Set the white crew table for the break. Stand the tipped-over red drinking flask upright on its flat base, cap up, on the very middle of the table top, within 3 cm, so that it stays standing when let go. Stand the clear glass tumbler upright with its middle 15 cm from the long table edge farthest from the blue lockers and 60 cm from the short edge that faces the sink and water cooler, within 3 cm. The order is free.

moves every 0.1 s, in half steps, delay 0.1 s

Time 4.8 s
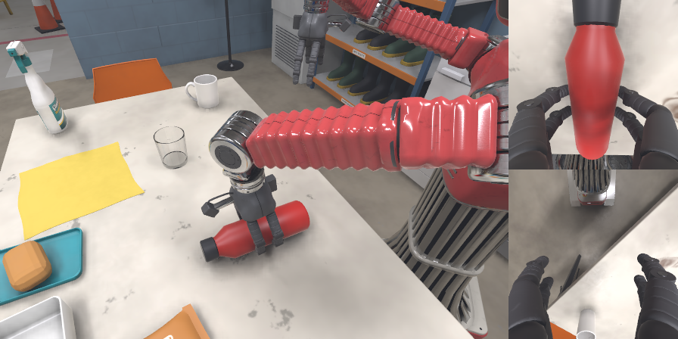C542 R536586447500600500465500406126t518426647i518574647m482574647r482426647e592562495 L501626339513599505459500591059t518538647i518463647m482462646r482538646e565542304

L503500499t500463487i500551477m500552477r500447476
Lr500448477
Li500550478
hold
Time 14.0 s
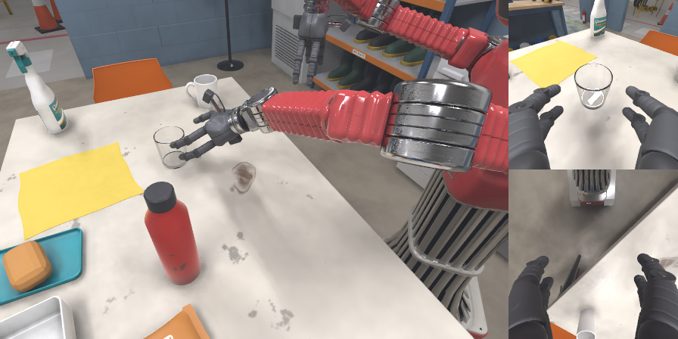C542 R536586447500600500465500406126t518426647i518574647m482574647r482426647e592562495 L454613401419550530535500594095t519555646i518444647m482444646r482556646e550552324

L443532522t500499500i500502500m500502500r500498500
L459522516t500496500i500505500m500505500r500494500e481538531
L472514510t500494500i500507500m500507500r500493500e486538514
L486506503t500492500i500509500m500509500r500491500
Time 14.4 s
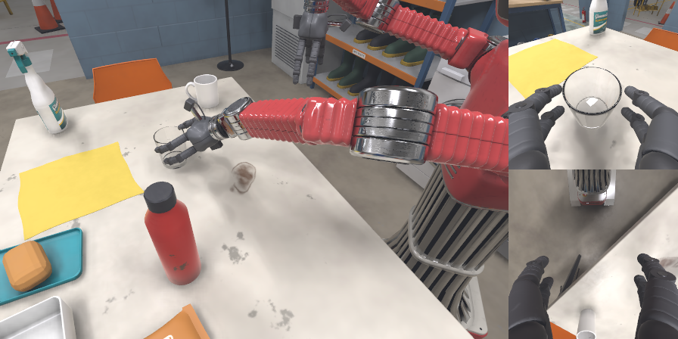C542 R536586447500600500465500406126t518426647i518574647m482574647r482426647e593562495 L444620405419550530535500594087t519552646i518448646m482449646r482551646e545560332

L497498501t500491500i500510500m500510500r500490500
L504498502t500493500i500511500m500511500r500489500
Lt500494500i500511500m500511500r500489500
Lt500505500i500502500m500501500r500499500
